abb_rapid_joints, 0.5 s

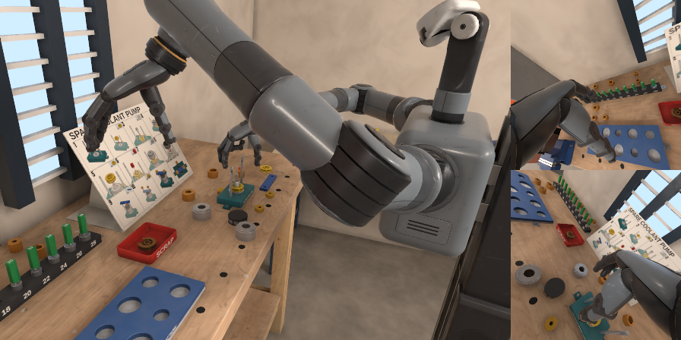R joints 70 62 -61 123 67 -64 42, 549 -30 163, 0 0 -100, 79 62 0, 78, tips 17 -1 124, 28 94 125, 6 94 125, -13 40 66. L joints 95 104 -64 94 -98 94 -132, 516 416 373, 0 0 -100, -79 -61 0, 96, tips 17 13 122, 29 -106 123, 6 -107 125, -18 -107 121. Torso joints 684. Base. Camera 68 860 588, 40 -82 -41, -89 -45 5
T_ROB_R: MoveAbsJ [70.0,61.6,-61.1,122.6,66.9,-63.8,41.6], vmax, fine, tool0;
T_ROB_R: g_MoveTo 78.2;
T_ROB_R: Set_thumb [17.0,-1.0,123.6];
T_ROB_R: Set_index [27.9,93.7,124.7];
T_ROB_R: Set_middle [5.6,93.9,124.8];
T_ROB_R: Set_ring [-13.1,40.2,66.4];
T_ROB_L: MoveAbsJ [94.7,103.7,-63.6,94.1,-97.7,93.6,-132.4], vmax, fine, tool0;
T_ROB_L: g_MoveTo 96.0;
T_ROB_L: Set_thumb [16.9,12.6,122.0];
T_ROB_L: Set_index [29.1,-106.0,123.5];
T_ROB_L: Set_middle [5.6,-106.9,124.6];
T_ROB_L: Set_ring [-18.0,-107.0,121.0];
Set_torso [684.2];
Set_base [0.0,0.0,0.0];

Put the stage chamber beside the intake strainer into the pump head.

T_ROB_R: MoveAbsJ [71.0,48.2,-68.0,127.4,52.4,-70.6,58.9], vmax, fine, tool0;
T_ROB_R: g_MoveTo 78.6;
T_ROB_R: Set_thumb [17.2,-1.5,123.6];
T_ROB_R: Set_index [28.3,94.0,124.7];
T_ROB_R: Set_middle [5.6,94.3,124.8];
T_ROB_R: Set_ring [-13.2,40.2,66.6];
T_ROB_L: MoveAbsJ [94.7,103.6,-63.6,94.1,-97.8,93.6,-132.4], vmax, fine, tool0;
